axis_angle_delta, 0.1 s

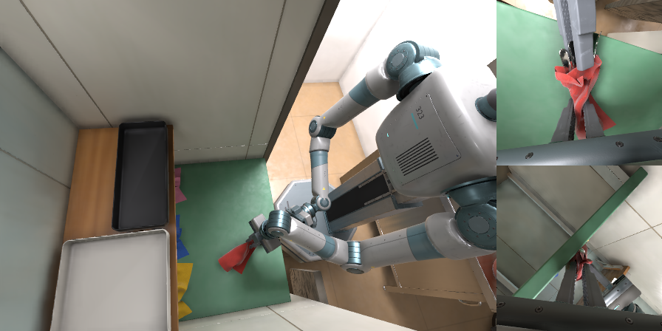R 463 142 829, 92 39 -8, -17 55 82, 13. L 551 167 819, 25 11 -96, -41 91 0, 15. Base. Camera 696 257 1850, -16 -38 -91, -98 13 12

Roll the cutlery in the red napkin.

right position: -1.5 -0.6 0.1; rotation: 0.55 -0.67 -0.50 0.1; gripper: 1.3
left position: 0.0 0.1 0.0; rotation: -0.42 0.91 -0.07 0.1; gripper: 1.2
